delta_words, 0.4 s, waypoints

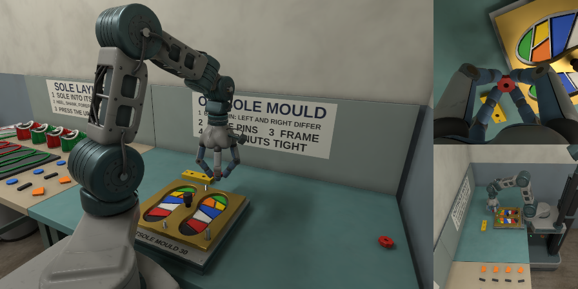R 5 360 737, 0 100 0, -100 0 3, 25, tips 0 -22 156, 22 0 157, 0 22 157, -21 0 156. Base. Camera 450, 0 34 94, 100 0 0

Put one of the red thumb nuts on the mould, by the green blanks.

R left 34 down 4 near 21 ccw 26 close 15t500508497i486502493m500485493r513502494 B500500500
